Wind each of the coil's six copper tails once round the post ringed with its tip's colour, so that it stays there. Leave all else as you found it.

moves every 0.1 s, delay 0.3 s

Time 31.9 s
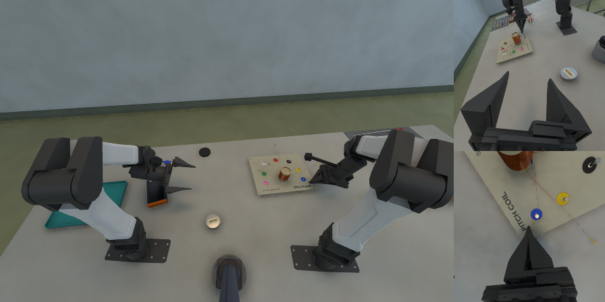C547 R588656354474596507528501596000 L472629341594534502487541410075

hold
R501499499
R506497498501501500500
R510494496
R511489495
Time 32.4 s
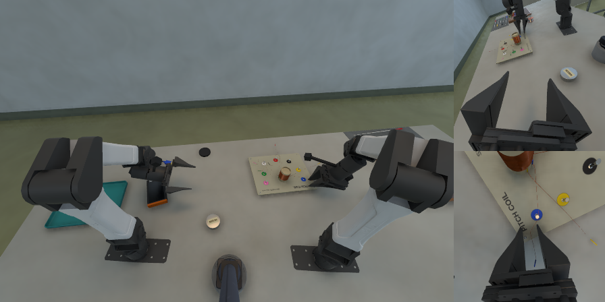C547 R587656354474596506528501596028 L472629341594534502487541410075

R510483497
R507476502501497499500
R504472509502493498500
R505474521502484497500
R505482532503474496500
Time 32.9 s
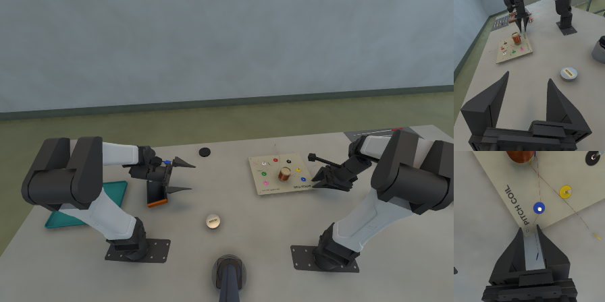C547 R590654352473596506529502596028 L472629341594534502487541410075

R504495539502467495500
R503507538501465496500
R503517535500466496500
R503525530500469497500
R501527517500478498500
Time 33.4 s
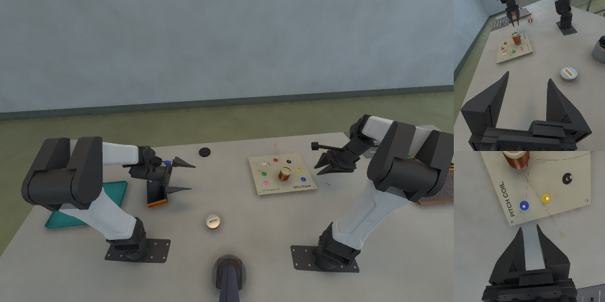C547 R593645364477597501495498600028 L472629341594534502487541410075

R499525506499487500500
R499520501
R500516500499498500500
R499515498
R498515497
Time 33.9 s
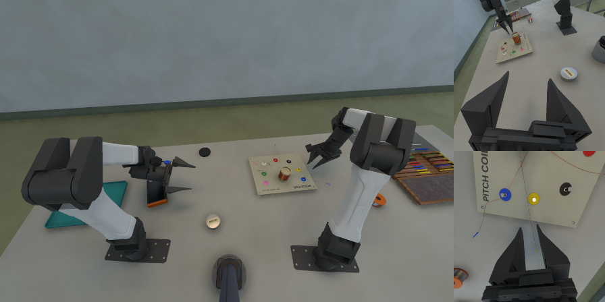C547 R593654374480598494460497591028 L472629341594534502487541410075

hold
hold
hold
R499508497498499500472
hold
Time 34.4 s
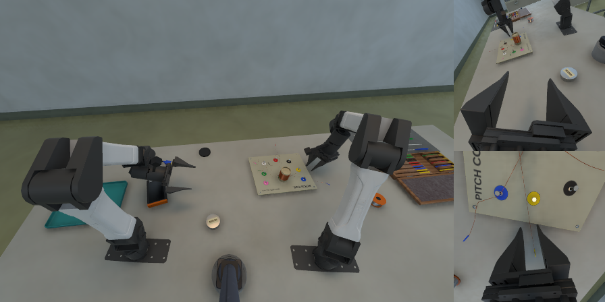C547 R593657374480598495459497591028 L472629341594534502487541410075

hold
hold
hold
hold
R499505499
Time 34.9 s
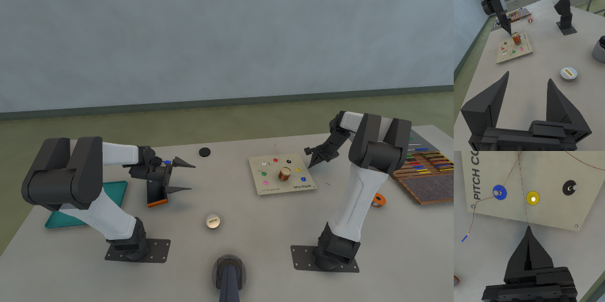C547 R593657375480598495459496591000 L472629341594534502487541410075

R498502505499500499500
R497499512
R496497518501500497500
R493497519502499494500
R490496518504499491500
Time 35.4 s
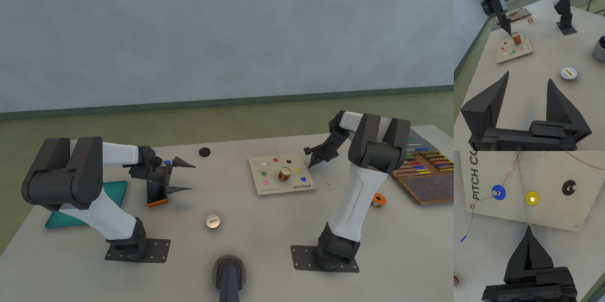C547 R593657375481598495459497591000 L472629341594534502487541410075

R487497516505500488500
R484496515506500488500
R484494513506500490500
hold
R497494505504501497500
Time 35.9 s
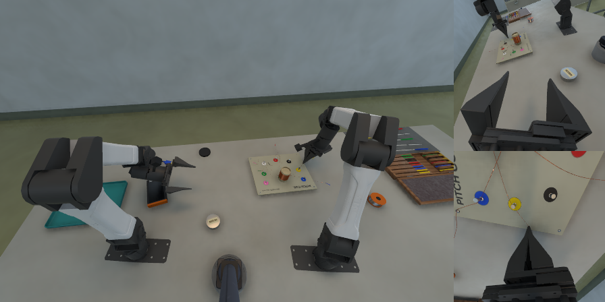C547 R588657382491600497458499591000 L472629341594534502487541410075

hold
hold
hold
hold
hold
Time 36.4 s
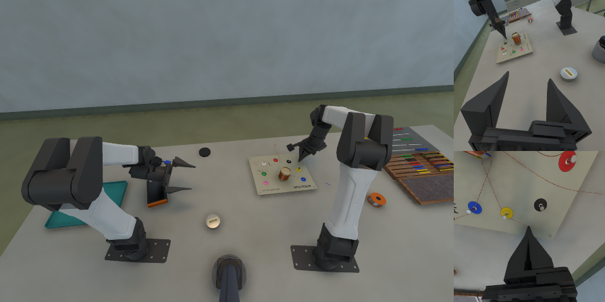C547 R585656383497600499457499590000 L472629341594534502487541410075

hold
hold
hold
hold
hold
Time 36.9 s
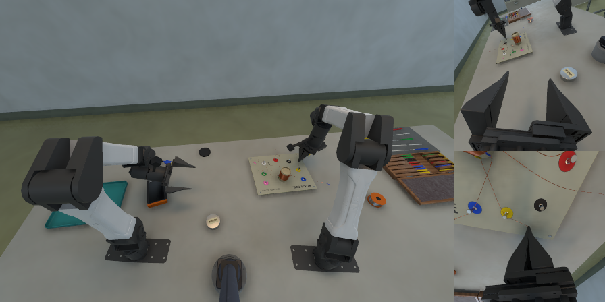C547 R585656383497600499457499590000 L472629341594534502487541410075

hold
hold
hold
hold
hold
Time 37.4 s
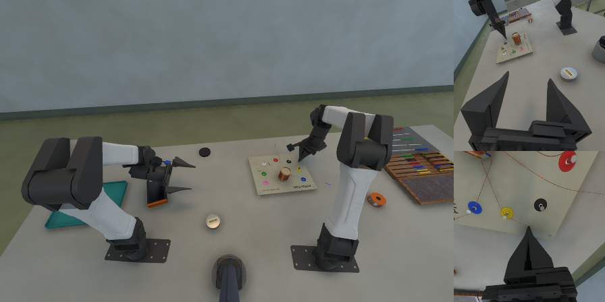C547 R585656383497600499457499590000 L472629341594534502487541410075

hold
hold
R494495506504500495500
R486495506506500492500
R479496503508500489500
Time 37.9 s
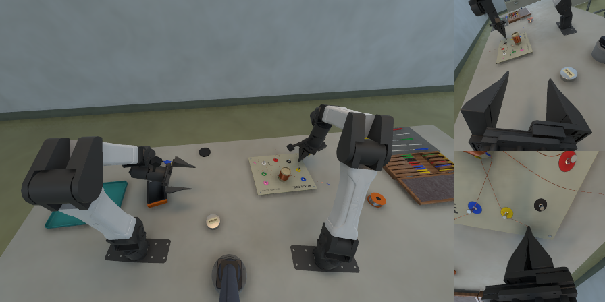C547 R585656383497600499457499590000 L472629341594534502487541410075

R477496498509500489500
R478496492509500489500
R481496488509501490500
R484496484508501491500
R488496481507501493500
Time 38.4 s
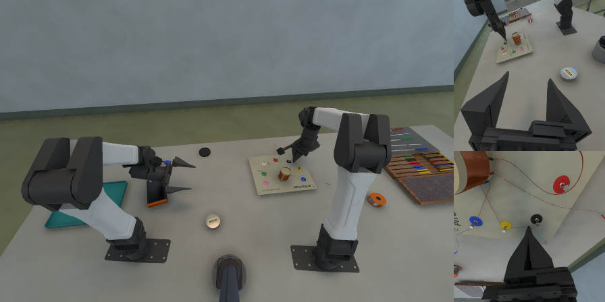C547 R576656381512599506456500590000 L472629341594534502487541410075

R493496478506500496500
R498496477507500500500
R503497478508499503500
R506497479508499505500
R510498481509498507500
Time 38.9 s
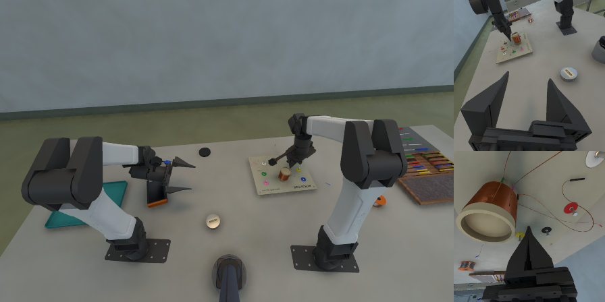C547 R573656373522596514456497590000 L472629341594534502487541410075

R514499484509497509500
R517500490508497513500
R519500495506497516500
R520500498504497517500
R520500500501497517500
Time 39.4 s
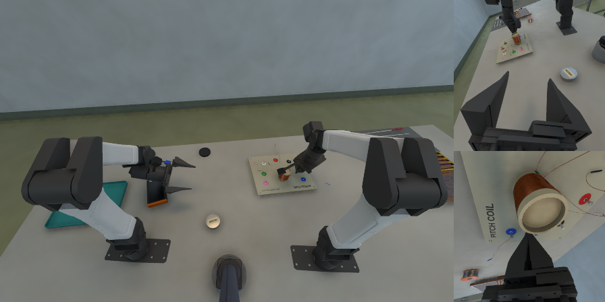C547 R579655366511595530455478587000 L472629341594534502487541410075

R518503503497497515500
R517504508494497512500
R514503512490498508500
R511503515487499505500
R506503518485499500500
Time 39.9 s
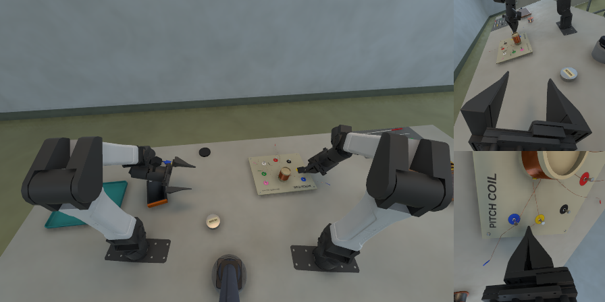C547 R586655367487594532459465584000 L472629341594534502487541410075

R503503518484499496500
R499503518486499492500
R495503517489499491500
R491503515492500490500
R490503513494500491500
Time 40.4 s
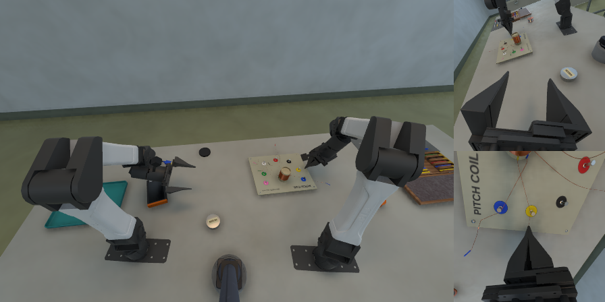C547 R588655374482598511459483589000 L472629341594534502487541410075

R492502509
hold
hold
R500502503
hold
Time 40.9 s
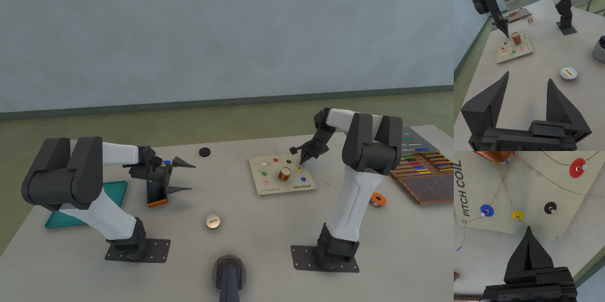C547 R584656379494600501456497590000 L472629341594534502487541410075

hold
hold
hold
hold
hold
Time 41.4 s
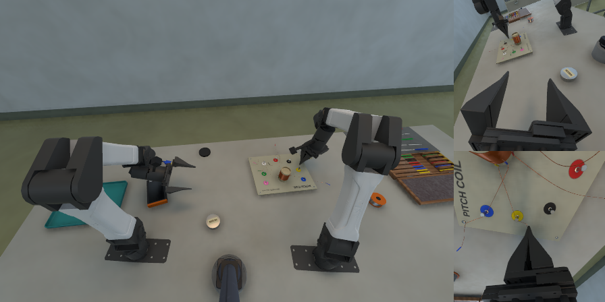C547 R584656379494600501456497590000 L472629341594534502487541410075

R501502503499501499520
hold
hold
hold
hold
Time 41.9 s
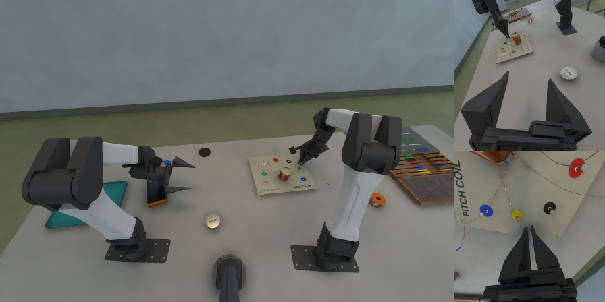C547 R584656379494600501456497590019 L472629341594534502487541410075

R503500503500500500500
R506498505500500501500
R506492507500499501500
R506486509500499500500
R502478512502498499500
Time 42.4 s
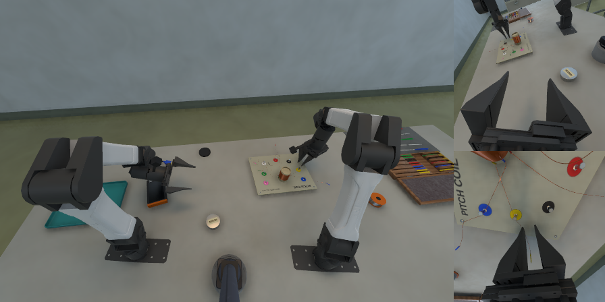C547 R585655380494600501456496590020 L472629341594534502487541410075

R497473516503496498500
R489476523506491496500
R479484531508486494500
R472493535509482493500
R471499535509482493500
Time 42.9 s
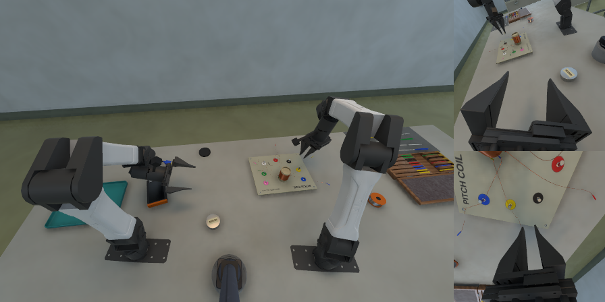C547 R585645386495600505452493588020 L472629341594534502487541410075

R473504535509483492500
R473509536509483491500
R474517535508482490500
R475525531507483490500
R480530525506486491500
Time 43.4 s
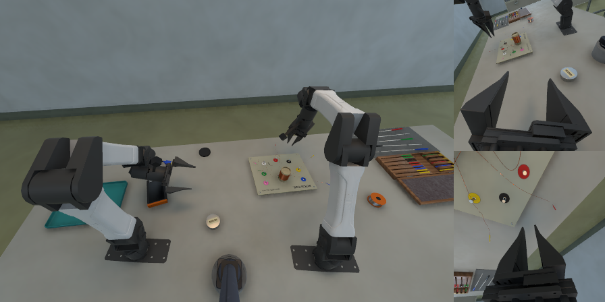C547 R573643400502598518432488572020 L472629341594534502487541410075

R486530519505489492500
R492522511503493495500
R497515503
hold
hold
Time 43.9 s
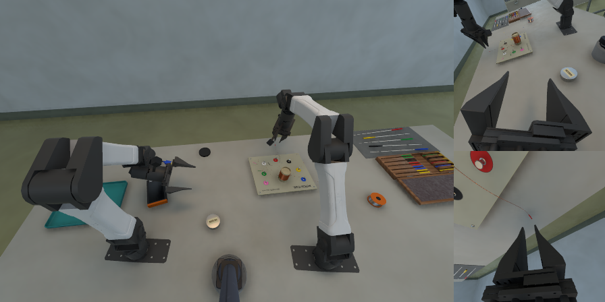C547 R564652412510594531416491554020 L472629341594534502487541410075

R501511498498499498500
hold
R501512498498499499495
R502516498
R502521499499499499500
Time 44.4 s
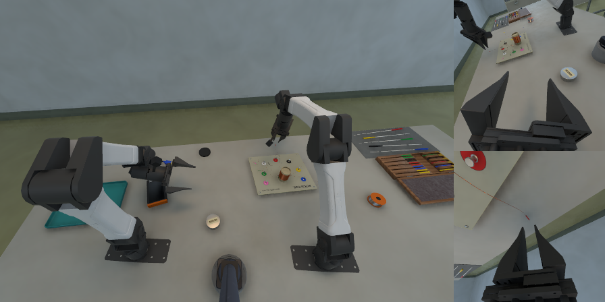C547 R563653413510594532416491553020 L472629341594534502487541410075

R501520500500499499500
R500516500501499500500
R500512499501499500500
R500508498
R502503498
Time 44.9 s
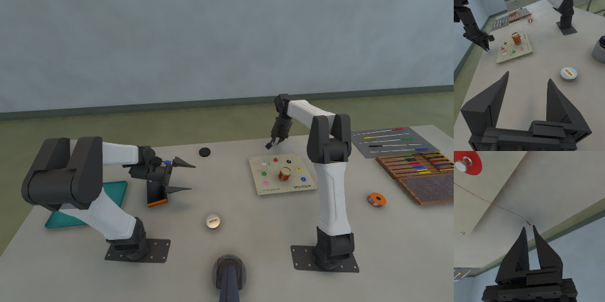C547 R564657413510594533416491553015 L472629341594534502487541410075

hold
hold
R500502498500499500485
hold
hold
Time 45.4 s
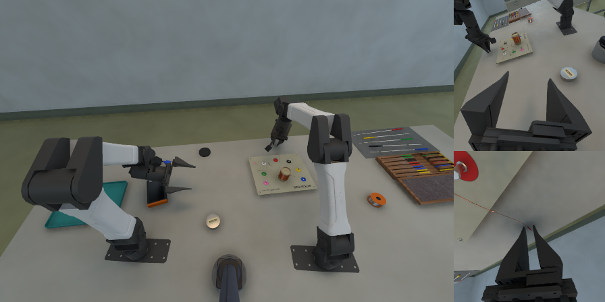C547 R564659413510594534416490553015 L472629341594534502487541410075

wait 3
R499500500501498500500
R499492502502493500500
R500483504503488501500
R496481504504484501500
R495479505506482500500
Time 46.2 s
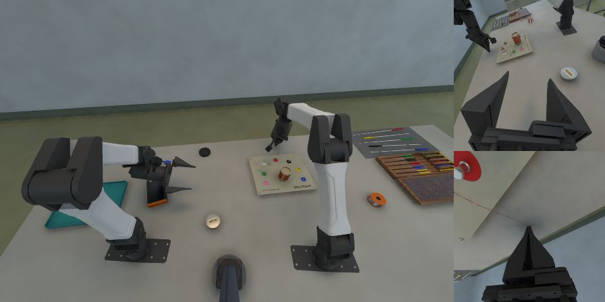C547 R564659413510594534415491552001 L472629341594534502487541410075

R496479506507482500500
R497481506507482500500
R494486503506482499500
R495491502505483499500
R496492502505483499500
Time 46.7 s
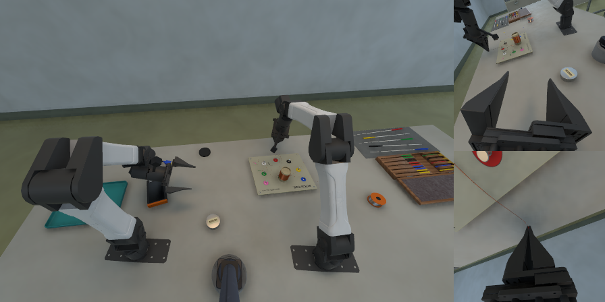C547 R563656413502593537406490531001 L472629341594534502487541410075

R495492503506483499500
R496491503505488499500
hold
hold
hold
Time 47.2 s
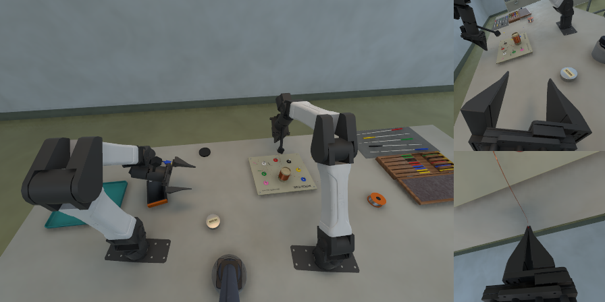C547 R561655413493591541401491504001 L472629341594534502487541410075

R495502508502499501500
R492514512501500500500
R489520511500500500500
R486521506
R490515503500500500500
R494510504
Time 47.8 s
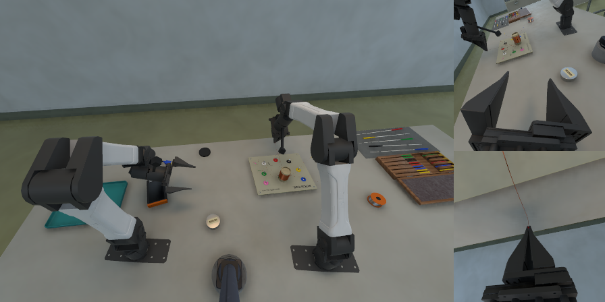C547 R560657414493591541400492500001 L472629341594534502487541410075

hold
hold
R498508504501500500529
hold
hold
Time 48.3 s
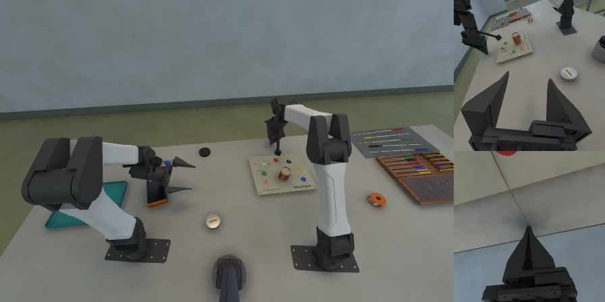C547 R557660414492591540400492500001 L472629341594534502487541410075

R500510501499501499500
R501500498
R503481494500500500500
R502465490500497500500
R498453488500492500500
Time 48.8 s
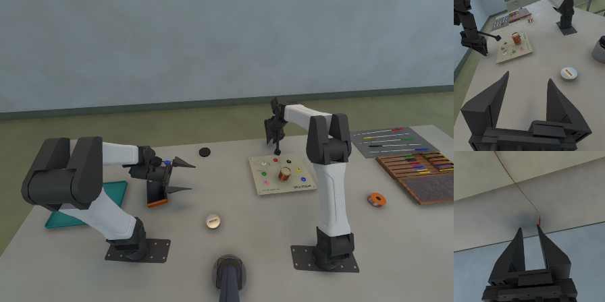C547 R557659415492591542400491499030 L472629341594534502487541410075

R496447486498485500500
R494447480497478500500
R493455470495473501500
R492469460493470501500
R491480456492469503500
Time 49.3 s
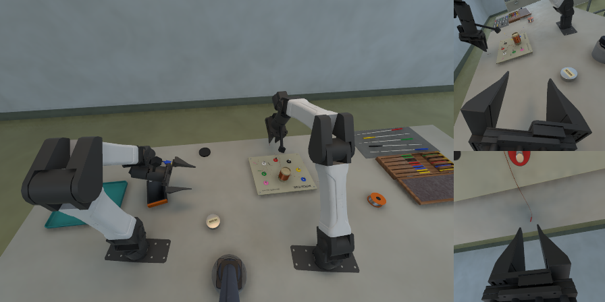C547 R557648409488593533401492488030 L472629341594534502487541410075

R489487455493469504500
R490493456494471505500
R491499462497476505500
R494502474499484504500
R496500485
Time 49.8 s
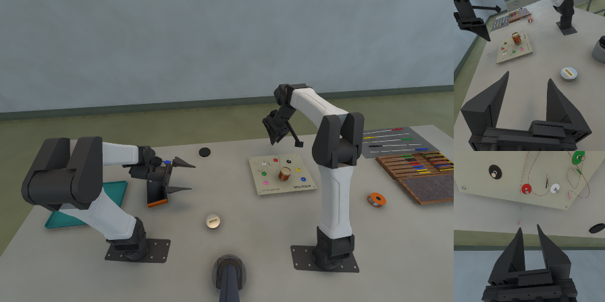C547 R554639391474596513417485446030 L472629341594534502487541410075

hold
hold
hold
hold
R498498500499501499500
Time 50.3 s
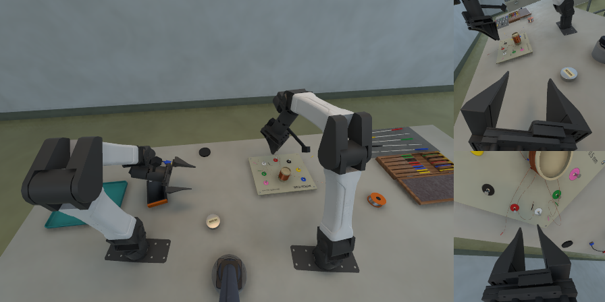C547 R552641382470595505429481433030 L472629341594534502487541410075

R499500500496504497500
R500502501494507495500
R501506503493508493500
R501510502490510491500
R501512501489512490500
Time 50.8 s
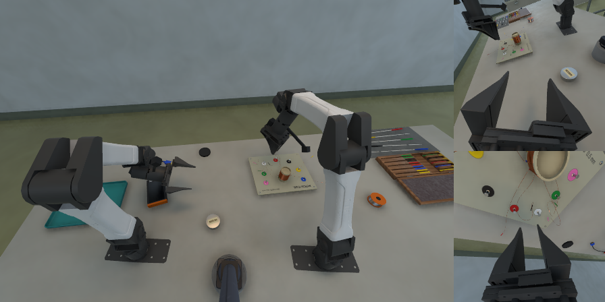C547 R552640382472596503426480436030 L472629341594534502487541410075

R499517499491510491500
R498521498493506494500
R496523497495502497500
R494524497496501498500
R494525495496500498500
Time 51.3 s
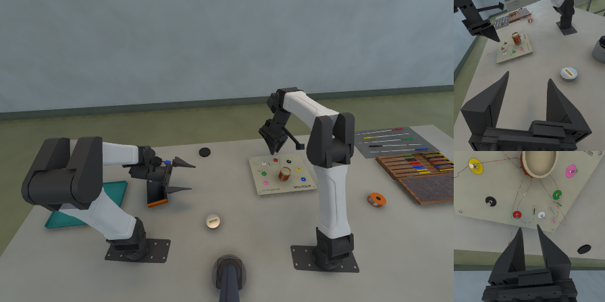C547 R553644382483598494415483450030 L472629341594534502487541410075

R495527494494500497500
R498526496
R500524498495501498500
R501520498496501498500
R500518496496500498500
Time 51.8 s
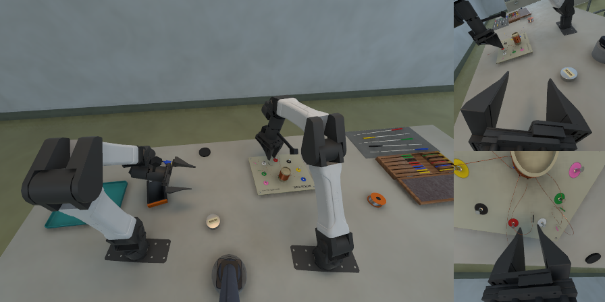C547 R551652381486598489414482452030 L472629341594534502487541410075

R501517497
hold
hold
R502519496
R502522496
R501522495
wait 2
R501513498501500496500
R501505500505500494500
R501505500507500492500
